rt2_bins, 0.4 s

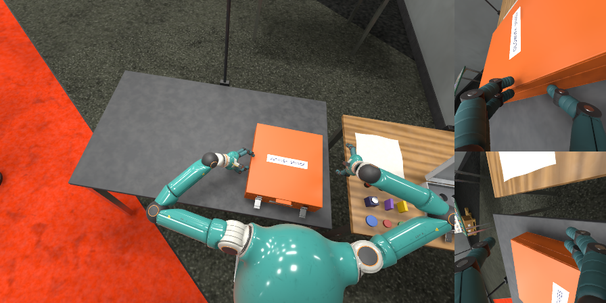R 526 -209 162, 64 -1 -77, -77 0 -64, 115, tips 0 -67 145, 12 66 147, -12 65 146. L 457 227 88, 41 -72 -55, -73 10 -67, 53, tips 0 36 146, 12 -34 147, -12 -34 147. Base. Camera -53 285 1124, 46 5 -89, 19 -98 5

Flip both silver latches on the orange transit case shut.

0 128 128 128 128 128 128 23 128 128 128 128 128 128 128 128 128 126 137 131 128 129 129 35 128 149 128 128 105 128 128 106 128 128 128 128
